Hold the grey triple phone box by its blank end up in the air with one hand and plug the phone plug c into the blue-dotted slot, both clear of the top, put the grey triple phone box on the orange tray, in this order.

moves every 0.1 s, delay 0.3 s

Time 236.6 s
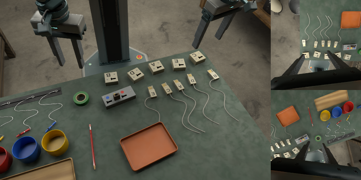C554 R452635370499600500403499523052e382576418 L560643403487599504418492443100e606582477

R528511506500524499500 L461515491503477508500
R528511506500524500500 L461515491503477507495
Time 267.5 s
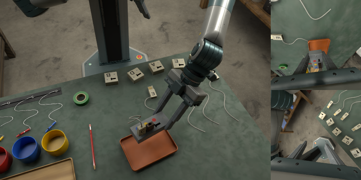C554 R516628438527587542452550428080e419599411 L520675337458585468556496417054e563604441

hold
hold
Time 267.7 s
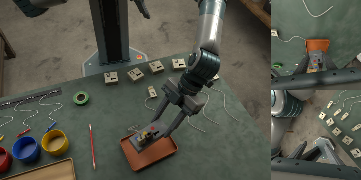C554 R516628438527587542452550428080e419599411 L519678333460586470560500420054e557608438

hold
hold
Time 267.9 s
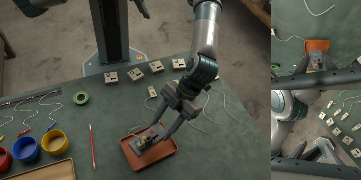C554 R516628438527587542452550428080e419599411 L519680333460587470561501421054e555609438

hold
hold
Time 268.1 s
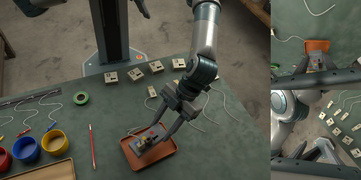C554 R516628438527587542452550428080e419599411 L519681333460587470561500421054e555609437

hold
L500498503
hold
R500500501
hold
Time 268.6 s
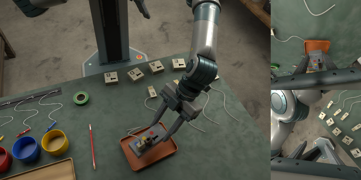C554 R516628438527587542452550428080e419599411 L519681333460587470561501421054e555609437

hold
hold
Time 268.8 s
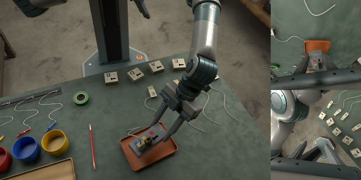C554 R516628438527587542452550428080e419599411 L519681333460587470561501421054e555609438

L499503502
L499509502499501500500
L499518501
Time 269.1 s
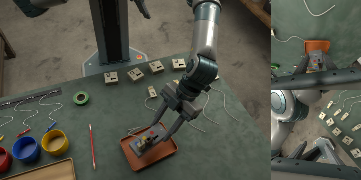C554 R516628438527587542452550428080e419599411 L519681333460587470561501421054e555609438

L499523501
L499523501
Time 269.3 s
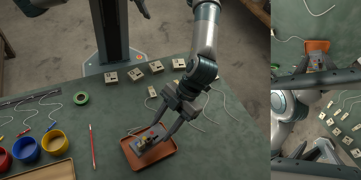C554 R516628438527587542452550428080e419599411 L519682333460587470561500420054e555610438

L499521502
L499514502499500499500
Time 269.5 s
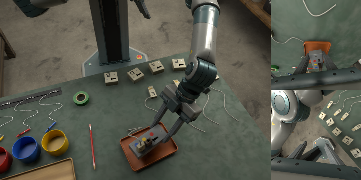C554 R516628438527587542452550428080e419599411 L519686333460587470560500420054e554613437

L499508503
L499503503
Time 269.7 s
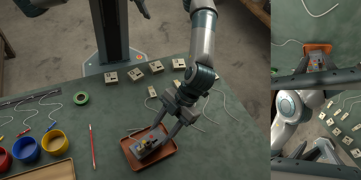C554 R516628438527587542452550428080e419599411 L519690332460587470560500420054e553615437

R499499501 L499503503500500500500
hold
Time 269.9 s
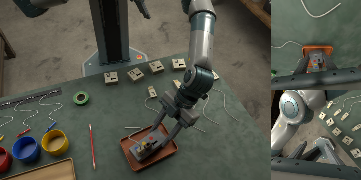C554 R516628438527587542452550428080e419599411 L519691332461587470560499420054e553616437

hold
hold
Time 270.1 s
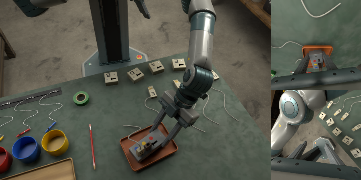C554 R516628438527587542452550428080e419599411 L519691332461587470560499420054e553616437

L499503503500500500515
hold
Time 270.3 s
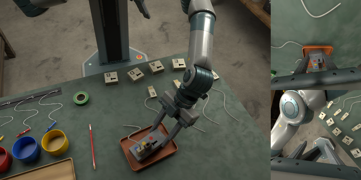C554 R516628438527587542452550428080e419599411 L519691332460587470560500420054e553617437

hold
hold
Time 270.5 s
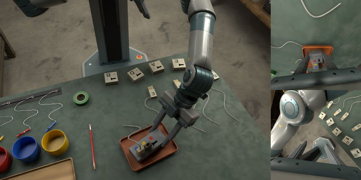C554 R516628438527587542452550428080e419599411 L519692333461587470560500420069e552617437

L500500502
L501497504
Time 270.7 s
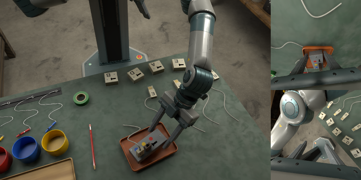C554 R516628438527587542452550428080e419599411 L519692333460587470560500420069e553617437

L504492506
L508482509
